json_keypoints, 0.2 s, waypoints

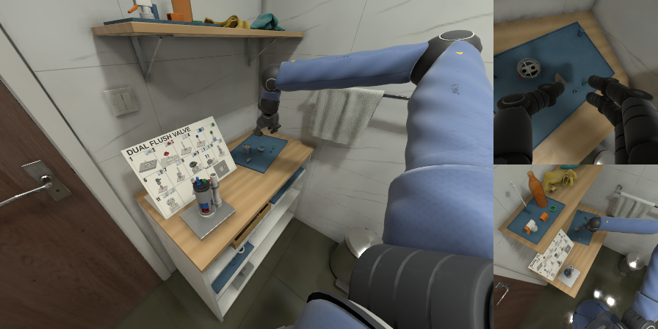R 829 -522 168, 53 -34 -77, -16 -94 30, 36, tips 0 -30 177, 15 29 178, -15 28 178. Base. Head -27 37. Camera 133 -47 569, 71 -36 -60, -46 -89 0
{"arm": {"points": [764.4, -480.7, 260.9, 832.9, -495.5, 159.7, 824.2, -547.7, 176.6], "thumb": [0.0, -29.5, 176.9], "index": [15.2, 28.5, 178.2], "middle": [-15.2, 28.5, 178.0]}, "base": [0.0, 0.0, 0.000], "head": [-0.472, 0.638]}

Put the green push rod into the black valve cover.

{"arm": {"points": [784.2, -510.2, 232.1, 849.7, -532.2, 130.1, 838.6, -583.5, 149.3], "thumb": [0.0, -29.8, 177.0], "index": [15.2, 28.9, 178.3], "middle": [-15.2, 28.5, 178.3]}, "base": [0.0, 0.1, 0.000], "head": [-0.470, 0.637]}
